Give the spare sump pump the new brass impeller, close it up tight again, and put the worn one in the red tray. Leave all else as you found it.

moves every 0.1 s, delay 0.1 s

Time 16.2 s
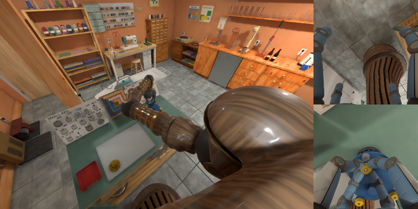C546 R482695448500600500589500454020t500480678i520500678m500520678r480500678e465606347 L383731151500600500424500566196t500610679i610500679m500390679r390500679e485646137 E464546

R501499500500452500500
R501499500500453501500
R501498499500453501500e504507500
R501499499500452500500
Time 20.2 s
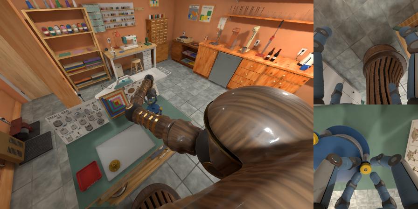C546 R483695448500600500525500597038t500471679i528500678m500528678r471500679e468614345 L383731151500600500425500566196t500610679i610500679m500390679r390500679e486646137 E464546

R501499500500547500500
R501500499500547500500
R501499499500547500500e496490502
R501499499500548500500
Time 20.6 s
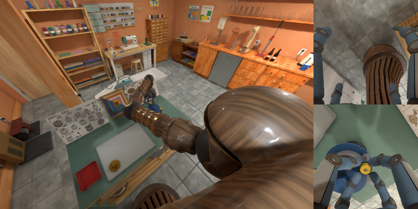C546 R482695448500600500583500556038t500471679i528500678m500528678r471500679e466610346 L383731151500600500424500566196t500610679i610500679m500390679r390500679e485646137 E464546

R501499499500548500500
R501499500500547500500e498491502
R502499500500547500500
R501499499500547500500
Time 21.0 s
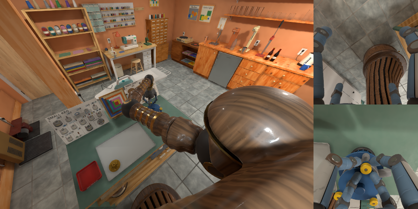C546 R483695448499600500599501486038t500471679i528500678m500528678r471500679e465606347 L383731151500600500424500566196t500610679i610500679m500390679r390500679e486646137 E464546

R501500499500547499500e498493501
R501499500500548500500
R501499499500548500500
R501499499500547500500t500503500i498500500m500498500r503500500e499491503
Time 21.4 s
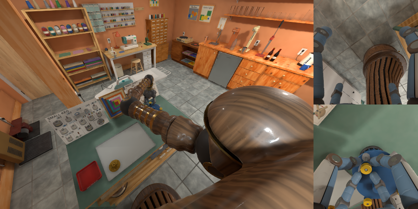C546 R482695448500600500565500424038t500471679i528500678m500528678r471500679e464603348 L383731151500600500424500566196t500610679i610500679m500390679r390500679e486646137 E464546

R501499500500547500500t500509500i492500500m500492500r509500500e497478505
R502499500500546500500t500505500i497500500m500497500r504500499e498472510
R500499499500531500500t500506497i491500496m500491496r510500495
R500499499500512499500t500503500i498500500m500498500r503500500
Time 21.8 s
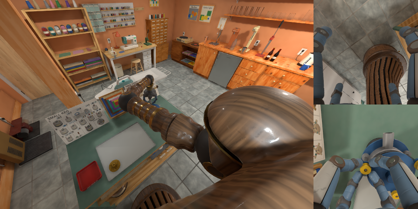C546 R483695448499600500498500400027t500478679i524500679m500524679r476500679e463595350 L383731151500600500424500566196t500610679i610500679m500390679r390500679e485646137 E464546

R501499499t500503501i497500501m500497501
Rt500503498i496501498m500496498r504500498
R501500499500498500500t500509494i485501491m500485491r514500491
R501500499500483500500t500513491i481501488m500481488r519500488e501499502
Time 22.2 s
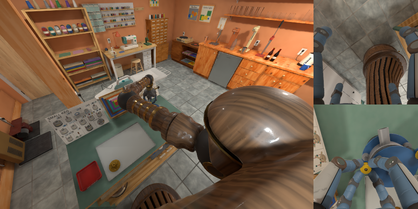C546 R483695448500600500488500401023t500479679i522499679m500522679r479500679e462594350 L383731151500600500424500566196t500610679i610500679m500390679r390500679e486646137 E464546

R501499500500465500500t500511494i484501491m500485491r515500491
R501498500500455500500t500509495i487500493m500487493r513500493e502510498
R502498499500452500500i488499493m501488493r512500493e505529493
R501498499500452501500t500507496i489499494m501489494r511501494e507533492
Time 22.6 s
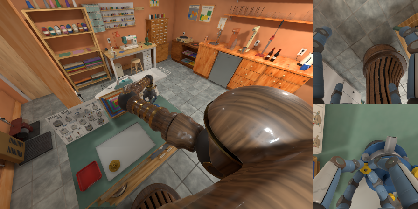C546 R483695448501600500532500405021t500480677i520500677m499520677r480500677e462596349 L383731151500600500424500566196t500610679i610500679m500390679r390500679e485646136 E464546

R501498499500452501500
R501498500500453501500i489499494m501490494
R501498500500453500500i490499494
R501498499500452500500r511501494e503506500
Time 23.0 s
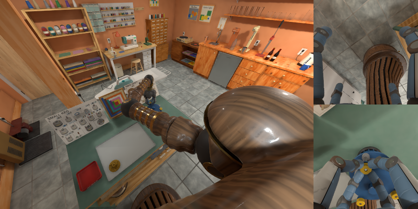C546 R482695448500600500587500451021t500480677i520500677m499520677r480500677e465606346 L383731151500600500424500566196t500610679i610500679m500390679r390500679e485646136 E464546

R501498499500452501500
R501498500500453501500
R501498500500453500500e504506500
R501498499500452500500
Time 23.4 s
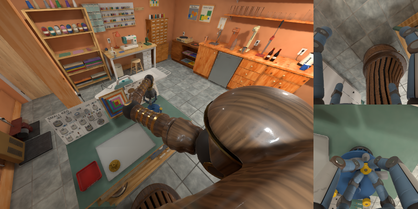C546 R483695448500600500598500521021t500480677i520500676m500521677r480500677e466610346 L383731151500600500424500566196t500610679i610500679m500390679r390500679e486646136 E464546

R501498499500452500500
R501498500500453500500t500506497i490498495m501490495e504507500
R501498500500453501500
R501498499500452501500
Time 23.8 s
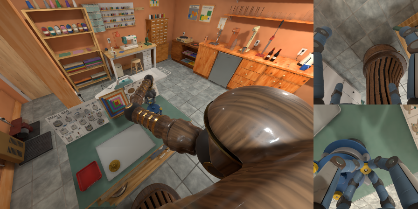C546 R483695448500600500559500581021t500480677i520500677m500521677r480500677e467613345 L383731151500600500425500566196t500610679i610500679m500390679r390500679e485646136 E464546

R501498499500452500500e506508500
R501498500500452500500
R501498499500452500500i490499495
R501498499500451500500e506509500
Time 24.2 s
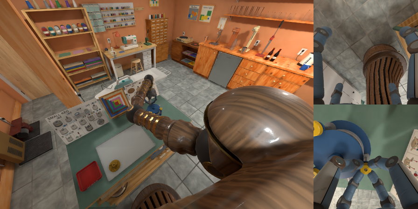C546 R483695448500600500490500599021t500479677i521499677m500520677r480500677e470618345 L383731151500600500424500566196t500610679i610500679m500390679r390500679e485646136 E464546

R501498499500450501500
R501498499500450501500
R501498499500451500500e507508500
R501498499500451500500
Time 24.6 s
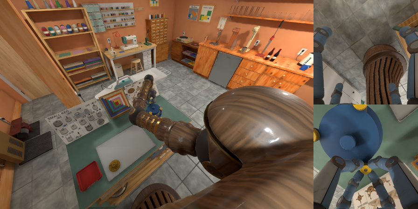C546 R483695448500600500424500565021t500480677i521500677m500520677r480500677e473623344 L383731151500600500424500566196t500610679i610500679m500390679r390500679e485646136 E464546

R501498499500450500500
R501498499500450500500e508509500
R501498499500450501500t500507496m501491496
R501498499500450501500
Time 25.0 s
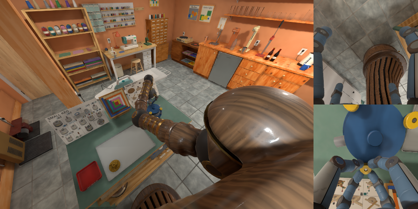C546 R482695448501600500400501495021t500480677i521499677m500520677r480500677e476627344 L383731151500600500424500566196t500610679i610500679m500390679r390500679e485646136 E464546

R501498499500451500500t500504498i495499498m501495498r506501497e509509501
R501498499500451500500t500501500i499500500m500499500r501500500
R501499499500463501500t500499500i501500500m500501500r499500500
R501499499500501501500t500498500i501500500m500501500r498500500e499498501
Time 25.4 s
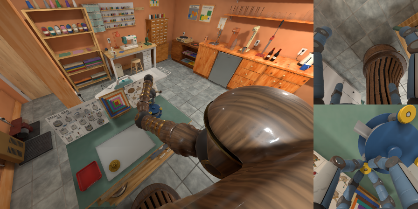C546 R482695448501600500431501427023t500479678i521500678m500521677r479500677e481631344 L383731151500600500425500566196t500610679i610500679m500390679r390500679e485646136 E464546

R501499500500535500500t500498499i502500499m500502499r498500499e491490500
R501499499500548500500t500497499i503500499m500503499r498500499
R501499499500550500500t500498500i503500499r498500500
R501499500500550500500i502500500r498500500e490488501
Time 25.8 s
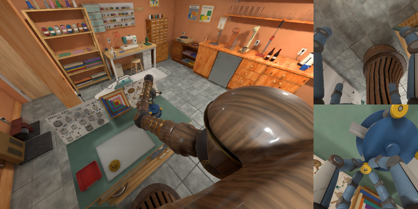C546 R482695448500600500412500453028t500476677i523499677m500523677r477500677e479629344 L383731151500600500424500566196t500610679i610500679m500390679r390500679e485646137 E464546

R501499499500550500500t500498501i502500501m500501501r498500501e486483501
R500499499500550499500t500497501i502500502m500502502r497500502
R501499499500550499500i503500502m500503502e491486502
R501500500500549500500t500498501r497500501
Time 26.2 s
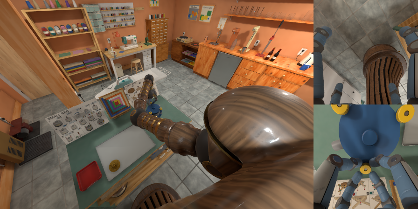C546 R482695448500600500404500528033t500474678i526499677m500526678r474500678e474624344 L383731151500600500424500566196t500610679i610500679m500390679r390500679e485646137 E464546

R501499500500549500500
R501499499500549500500m500501500e493488503
R501499499500550500500m500501500
R501499500500550500500i501501500
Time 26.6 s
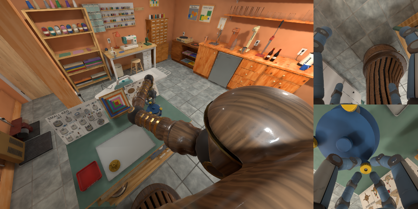C546 R482695448500600500449500586037t500472679i528499679m500528679r472500679e470619345 L383731151500600500424500566196t500610679i610500679m500390679r390500679e485646137 E464546

R501499499500548500500e495490503
R501499499500547500500
R501499499500548500500
R501499499500548500500e496489503
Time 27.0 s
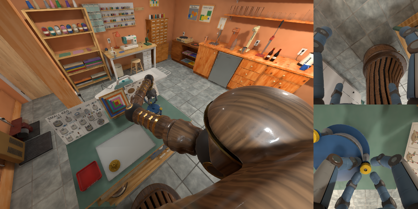C546 R483695448500600500521500598037t500472679i529500679m500528679r471500679e468614345 L383731151500600500425500566196t500610679i610500679m500390679r390500679e485646137 E464546

R500499500500547500500
R501499500500547500500
R502499499500547500500
R501499499500547500500e496490502
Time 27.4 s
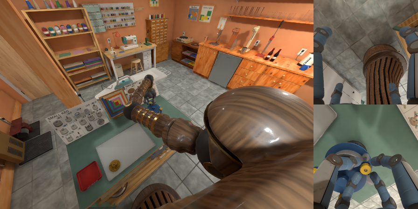C546 R482695448500600500581500559037t500472679i529500679m500528679r471500679e466611346 L383731151500600500424500566196t500610679i610500679m500390679r390500679e485646137 E464546

R501499499500548500500
R501499499500548500500
R501500499500547500500e498492503
R501499500500547500500
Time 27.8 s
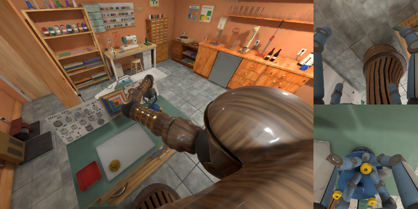C546 R483695448499600500599501490037t500472679i529500679m500528679r471500679e465607347 L383731151500600500424500566196t500610679i610500679m500390679r390500679e485646137 E464546

R501498500500547500500
R501499499500547499500e499493503
R501500499500548500500
R501499499500548500500t500503500i498500500m500498500r502500500e499492503
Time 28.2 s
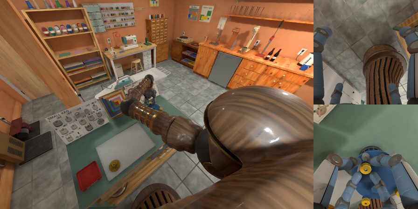C546 R483695448500600500568500426037t500472679i529500679m500528679r471500679e464603347 L383731151500600500424500566196t500610679i610500679m500390679r390500679e485646137 E464546

R502499500500547500500t500508500i493500500m500493500r507500500e498481507
R501499500500547500500t500508500i491500500m500492500r509500500e497472508
R500499500500535500500t500504498i495500498m500495498r505500498e499481506
R500499499500515499500t500501500i498500500m500498500r502500500
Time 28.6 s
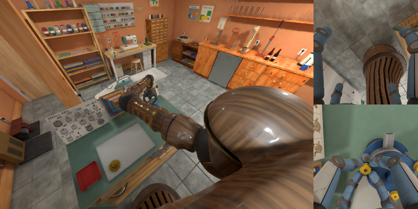C546 R483695448499600500501500400026t500478679i524500679m500524679r476500679e463595350 L383731151500600500424500566196t500610679i610500679m500390679r390500679e485646137 E464546

Rt500503499i497500499m499497499r503500499
Rt500507498i491500497m499492497r508500497
Rt500510495i486500493m499486493r514500493
R501499499500487500500t500511494i485500492m499485492r514500492
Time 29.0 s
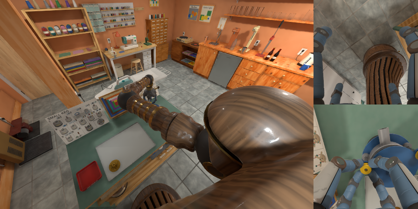C546 R483695448500600500488500401023t500479679i522500679m500522679r479500679e462594350 L383731151500600500424500566196t500610679i610500679m500390679r390500679e486646137 E464546

R501499499500468500500e501500501
R501498499500456500500i487499493m501486493e501507498
R501498499500453501500e505527495
R501498499500452501500e507534492
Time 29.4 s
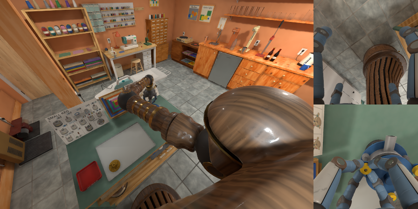C546 R483695448501600500528500404021t500480678i520501678m499521678r479499678e462596349 L383731151500600500424500566196t500610679i610500679m500390679r390500679e485646136 E464546

R501498499500452500500
R501498499500453500500
R501498499500453501500
R501498499500452501500e503505500
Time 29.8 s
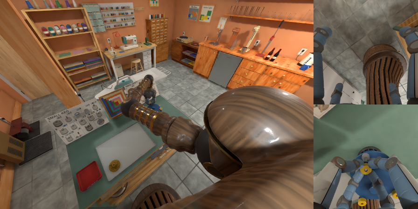C546 R482695448500600500585500447021t500480678i520501678m499521678r479499678e464606346 L383731151500600500424500566196t500610679i610500679m500390679r390500679e486646136 E464546

R501498499500452500500i487497493m502486493r513502493
R501498499500453500500
R501498499500453500500
R501498499500452500500e504506502
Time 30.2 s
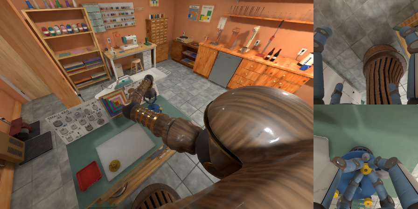C546 R482695448500600500598500517021t500480678i520501678m500521678r479500678e466610346 L383731151500600500424500566196t500610679i610500679m500390679r390500679e486646136 E464546

R501498500500452501500
R501498500500453501500
R501498500500453500500
R501498500500452500500e505507501
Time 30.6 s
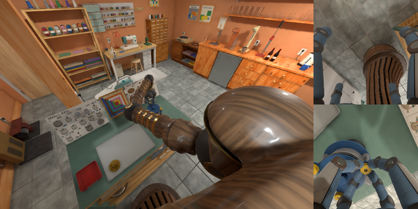C546 R482695448500600500562500579021t500480678i520500678m500521678r479500678e467614345 L383731151500600500424500566196t500610679i610500679m500390679r390500679e485646137 E464546

R501498499500452500500
R501498500500452500500
R501498500500452500500e507507501
R501498500500451501500
